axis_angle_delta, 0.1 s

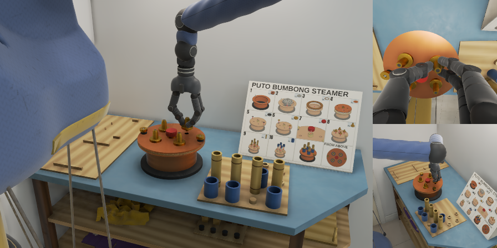R 727 -78 163, -1 0 -100, 9 -100 0, 7, tips 0 -14 175, 15 16 176, -15 16 176. Base. Camera -397 -613 696, 83 39 -40, 43 -90 0

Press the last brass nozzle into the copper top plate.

position: 0.0 0.0 0.1; rotation: -0.57 -0.81 0.15 0.3; gripper: 0.0; thumb: 0.0 1.8 -0.8; index: 0.0 -1.1 -0.3; middle: 0.0 -1.1 -0.3
base: 0.0 0.0 0.0
